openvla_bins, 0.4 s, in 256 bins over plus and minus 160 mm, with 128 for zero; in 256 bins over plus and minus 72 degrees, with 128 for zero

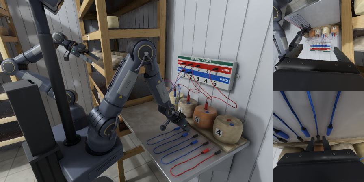R 288 217 806, 62 58 53, -44 -30 85, 26. L -262 -192 848, 84 52 14, 6 -36 93, 110. Base. Camera 1404, -5 -93 -36

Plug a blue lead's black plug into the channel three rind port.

128 131 129 128 128 128 1 128 128 128 128 128 128 255 128 128 128
